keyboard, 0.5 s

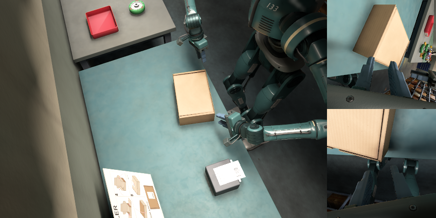R 77 1135 912, 18 96 -23, -45 29 85, 33. L 136 1137 571, -52 58 63, -25 -81 53, 26. Base. Camera 1290, -9 87 49, 100 10 0

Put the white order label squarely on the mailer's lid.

R> a19 r1 w16 i1 q6 l3 L> d59 f23 s92 i13 q16 j10
